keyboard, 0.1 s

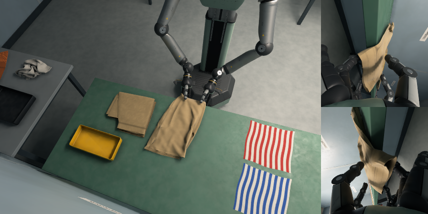R 50 1282 742, -13 26 -96, 3 96 26, 50, tips 0 -35 145, 23 100 132, 0 33 147, -23 103 129. L 159 1280 704, -52 26 -82, -14 -97 -22, 50, tips 0 35 145, 23 -102 129, 0 -33 147, -23 -102 129. Base. Camera 1280, -9 88 47, 100 10 0

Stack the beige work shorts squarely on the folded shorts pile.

R> w1 x22 thumb 0 3 0 middle 0 -3 0 L> d1 x22 thumb 0 -3 0 middle 0 3 0
